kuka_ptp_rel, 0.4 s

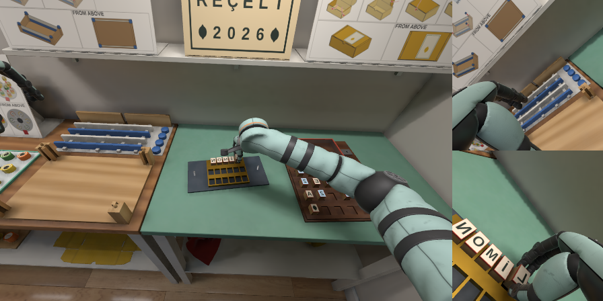R joints 69 41 -53 90 63 -90 86, 646 -125 37, 0 0 -100, 100 -1 0, 19, tips 13 23 105, 20 54 106, 5 54 105. L joints 104 94 -61 112 119 -97 75, 523 304 328, 0 0 -100, -100 0 0, 81, tips 13 10 103, 18 -89 104, 3 -90 105. Torso joints 187. Base. Camera 208 -11 508, 70 -11 -70, -13 -99 3

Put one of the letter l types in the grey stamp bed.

R: PTP_REL {A1 -0.24, A2 -0.46, A3 -0.20, A4 -0.97, A5 -0.70, A6 0.94, A7 -0.59}
R: GRIP(4.3)
L: PTP_REL {A1 -0.06, A2 -0.28, A3 -0.06, A4 -0.35, A5 -0.11, A6 0.01, A7 -0.12}
